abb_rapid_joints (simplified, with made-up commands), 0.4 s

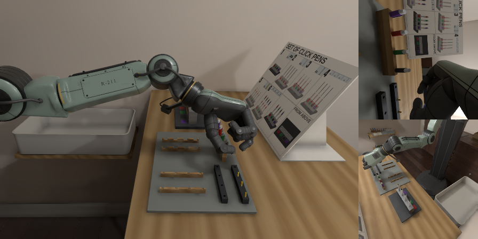R joints 0 26 76 -33 -51 -18, 799 -119 901, 21 -69 -70, 97 21 8, 3, tips 22 40 129, 24 73 131, 8 52 89, -14 48 79. Torso joints 662. Camera 544 -578 1225, 20 88 -43, 98 -21 3
MoveAbsJ [0.0,26.1,76.5,-32.7,-51.5,-18.2], v10, fine, tool0;
g_MoveTo 3.1;
Set_thumb [22.0,40.4,128.9];
Set_index [23.8,72.8,130.9];
Set_middle [8.1,52.3,89.1];
Set_ring [-13.9,48.3,79.4];
Set_torso [662.1];

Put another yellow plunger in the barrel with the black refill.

MoveAbsJ [1.6,26.6,74.0,-32.7,-49.7,-17.0], v60, fine, tool0;
g_MoveTo 3.4;
Set_index [23.7,73.0,130.7];
Set_middle [8.1,52.4,89.3];
Set_ring [-13.9,48.3,79.5];
